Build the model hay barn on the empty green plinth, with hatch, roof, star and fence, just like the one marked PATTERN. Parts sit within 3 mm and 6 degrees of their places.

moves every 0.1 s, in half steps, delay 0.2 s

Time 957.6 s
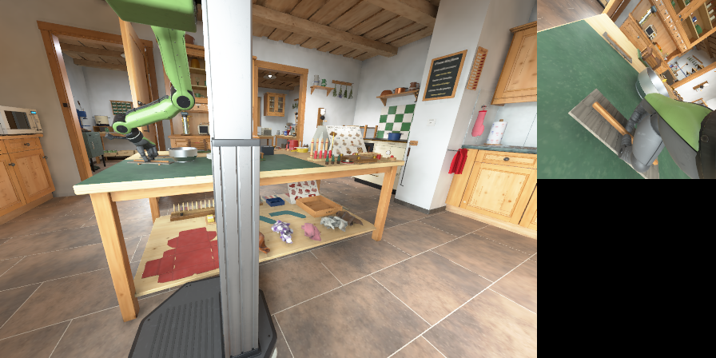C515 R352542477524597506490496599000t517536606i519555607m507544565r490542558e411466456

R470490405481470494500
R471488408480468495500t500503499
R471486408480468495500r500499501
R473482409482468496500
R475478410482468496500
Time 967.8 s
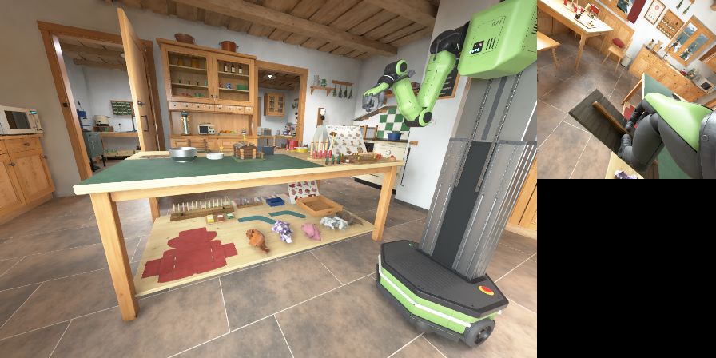C515 R623479466500600500404500473000t518535606i519555607m507544565r490542558e696480491

B474500519
B469499522
B463499526
B458499529
R504498500 B454499532
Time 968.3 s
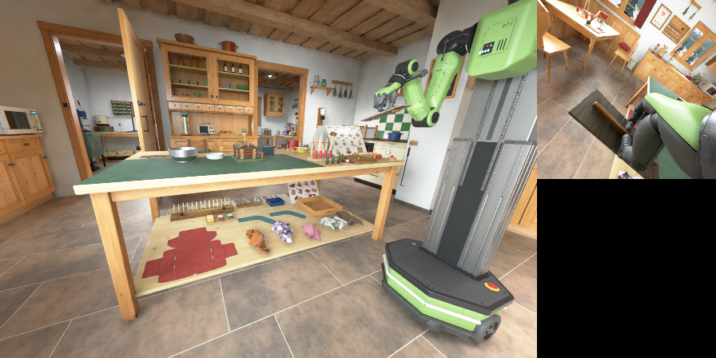C515 R637479462500600500406500466000t518535606i519555607m507544565r490542558e708480492

B450498536
B445498539
B441498540
B438498542
B435497546
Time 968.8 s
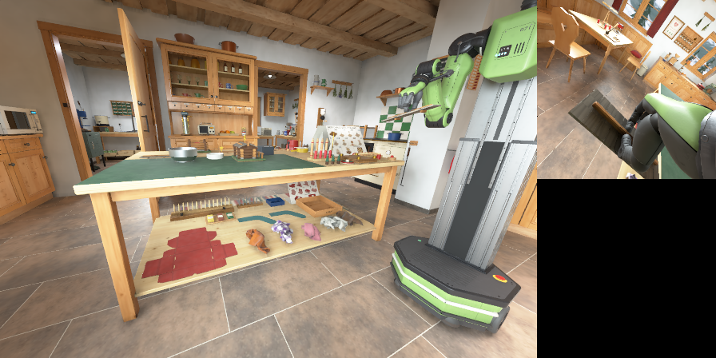C515 R663479456500600500411500454000t518535606i519555607m507544565r490542558e730480496

R502498501 B433497548
B430497549
B428497550
B426496552
B424496553
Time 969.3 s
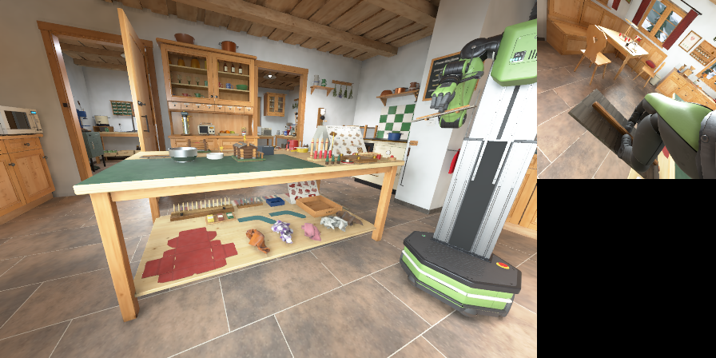C515 R699479455500600500421500439000t518535606i519555607m507544565r490542558e757480505

B423496553
B423496554
B423496554
B422496554
B423496553
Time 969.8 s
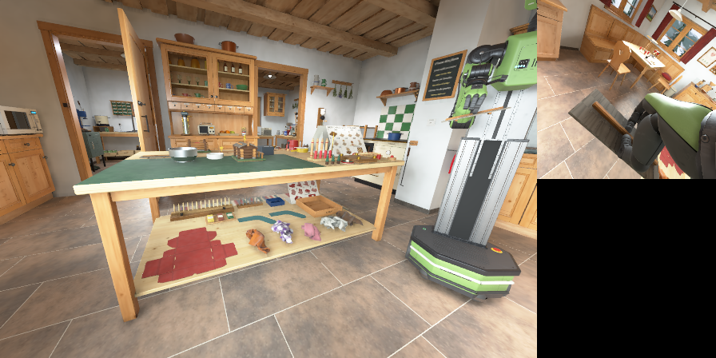C515 R734478460500600500433500426000t518535606i519555607m507544565r490542558e780480518

B424496553
B425496552
B427496551
B429496549
B432496546
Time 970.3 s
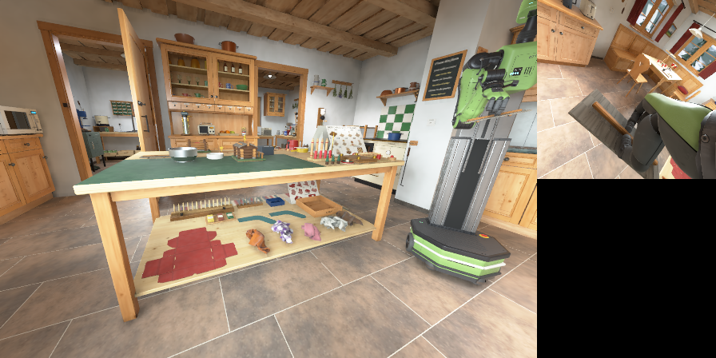C515 R772478473500600500449500414000t518535606i519555607m507544565r490542558e806480539

B434497545
B437497542
B441497541
B444497539
B448498535
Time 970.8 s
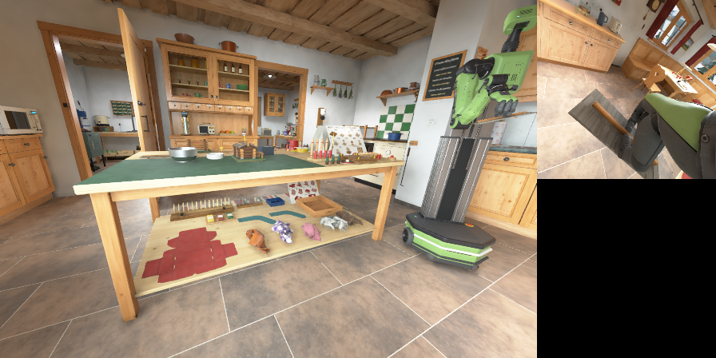C515 R802478490500600500464500407000t518535606i519555607m507544565r490542558e824480561

B452498531
B457498529
B462498526
B467499520
B472499516
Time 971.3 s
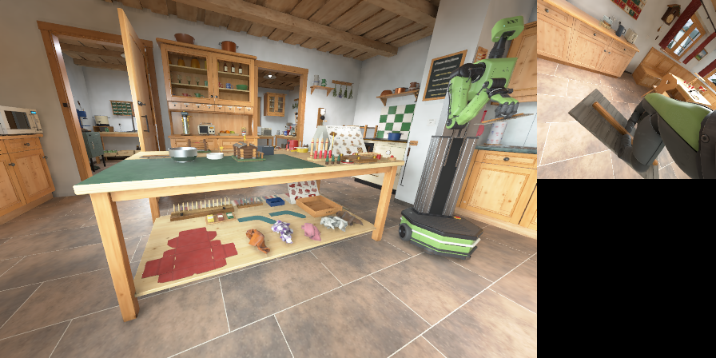C515 R824478506500600500478500402000t518535606i519555607m507544565r490542558e837480582

R498500499 B476499513
B482499510
B487499506
B493499504
hold
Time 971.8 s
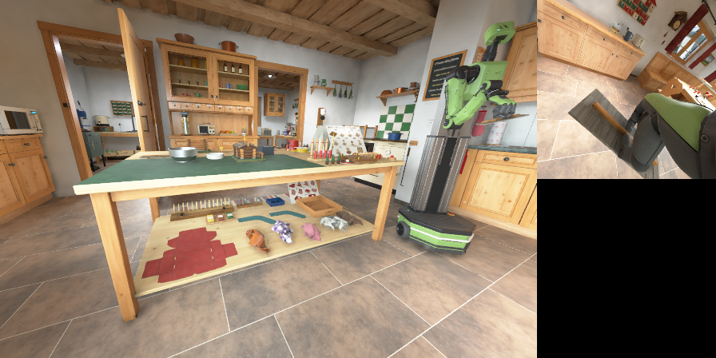C515 R831478515500600500482500402000t518535606i519555607m507544565r490542558e841480591

hold
hold
hold
hold
hold
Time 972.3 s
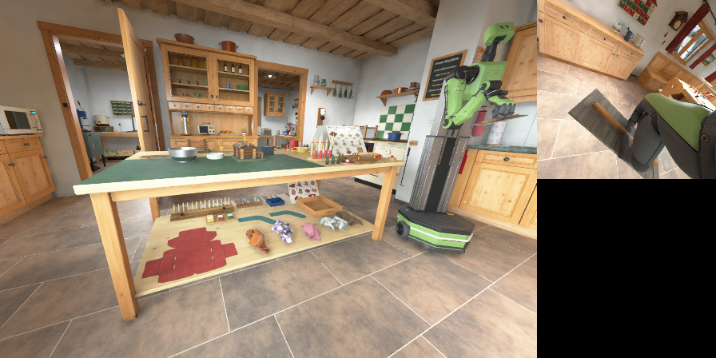C515 R831478515500600500483500402000t518535606i519555607m507544565r490542558e841480592

hold
hold
hold
hold
B499500500
B497500501
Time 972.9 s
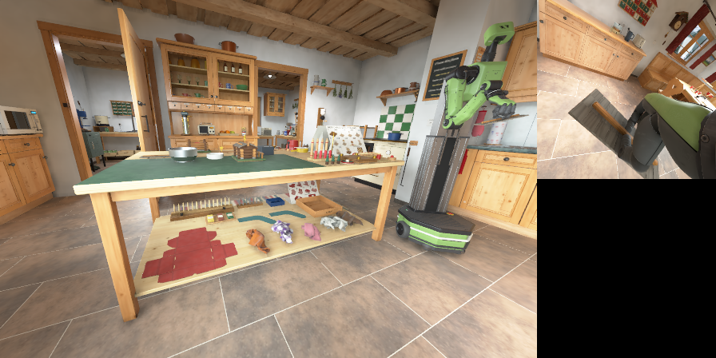C515 R831478515500600500483500401000t518535606i519555607m507544565r490542558e841480591

B494500503
B490500504
B485500504
B481500505
B477500506
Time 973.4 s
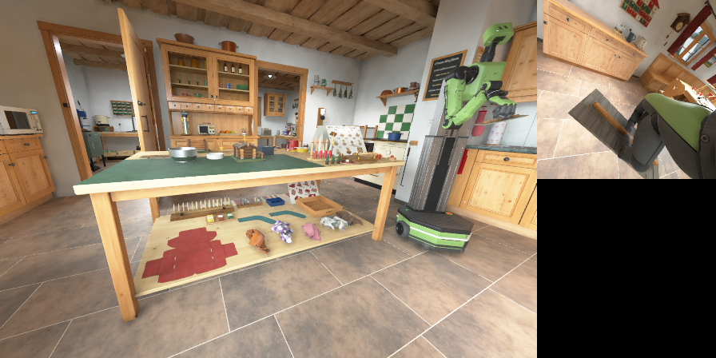C515 R834478517500600500485500401000t518535606i519555607m507544565r490542558e842480594

B473500507
B469500508
B466500510
B462500512
B459500514
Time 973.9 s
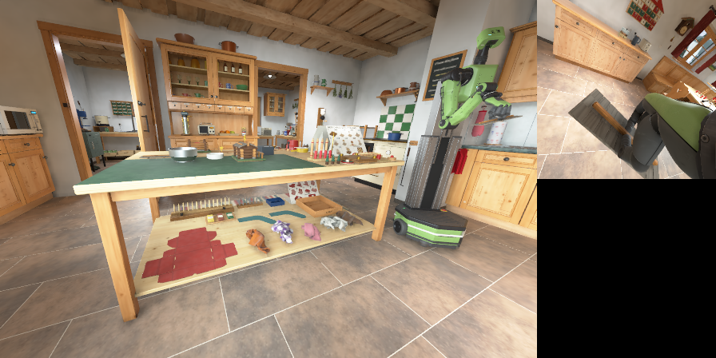C515 R841478528500600500489500401000t518535606i519555607m507544565r490542558e845480603

B455500516
B452500519
B449500521
B446500523
B442500525
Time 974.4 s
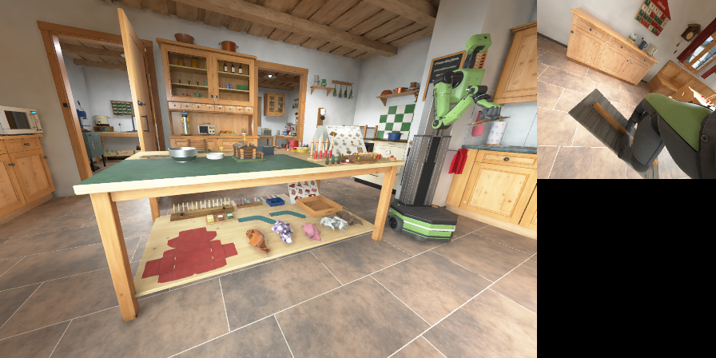C515 R851478550500600500497500400000t518535606i519555607m507544565r490542558e850480627

B440500528
B438499530
B435499532
B432499532
B431499533
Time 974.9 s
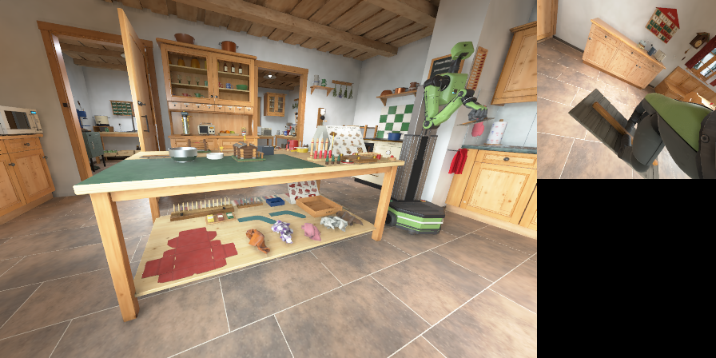C515 R862478579500600500507500400000t518535606i519555607m507544565r490542558e853480655

R501498503 B429498535
B427498536
B425498536
B424498536
B423498537
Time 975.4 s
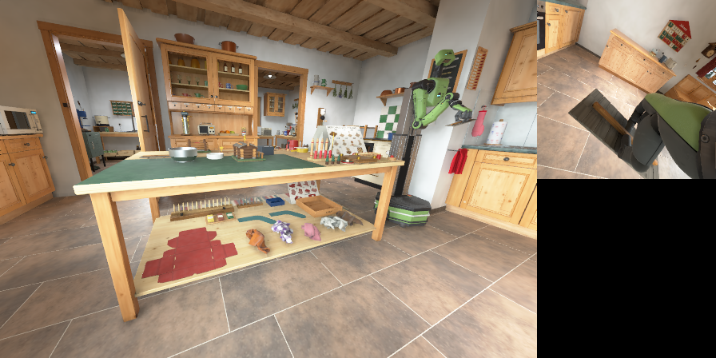C515 R871478609500600500518500402000t518535606i519555607m507544565r490542558e854480681

B422498537
B422497537
B422497538
B421497536
B421497536
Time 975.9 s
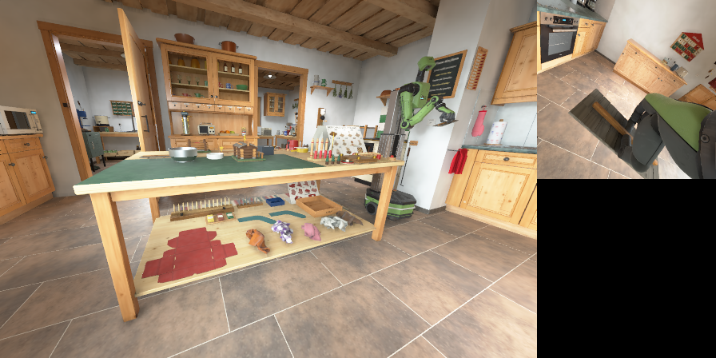C515 R878478652500600500532500405000t518535606i519555607m507544565r490542558e849480723

B421497536
B422497536
B421497535
B423497535
B423498534
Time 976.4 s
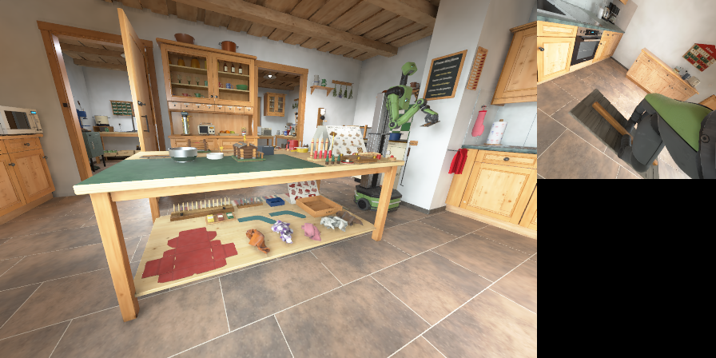C515 R878478687500600500544500410000t518535606i519555607m507544565r490542558e842480751

B424498534
B426497535
B429497535
B430498531
B432498529
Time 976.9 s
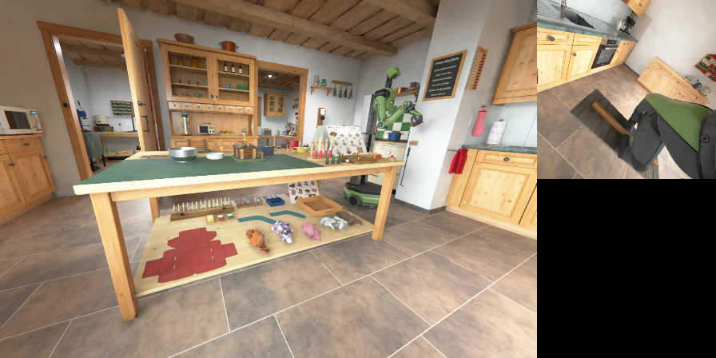C515 R873478728500600500556500417000t518535606i519555607m507544565r490542558e827480790

B434498531
R500500500 B436498530
B438498528
B441498527
B444498526
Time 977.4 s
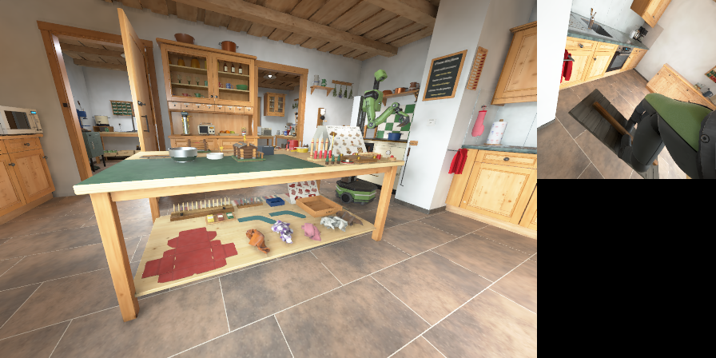C515 R865478760500600500565500424000t518535606i519555607m507544565r490542558e813480816

B447498523
B451499522
B454499520
R501500498 B457499520
B460499518
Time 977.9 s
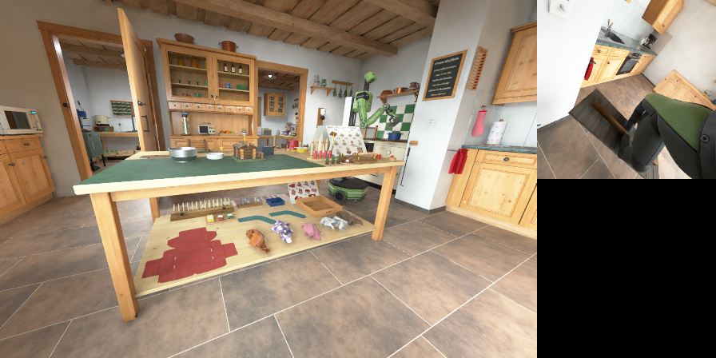C515 R857478782500600500571500429000t518535606i519555607m507544565r490542558e801480832

B464499516
B468499514
B471499512
B475499510
B479499508
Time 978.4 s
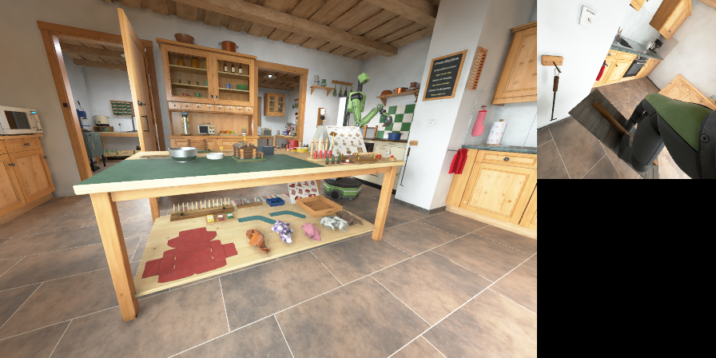C515 R850478799500600500575500434000t518535606i519555607m507544565r490542558e791480846

R500500500 B484500506
B487500505
B491500504
B495500504
hold
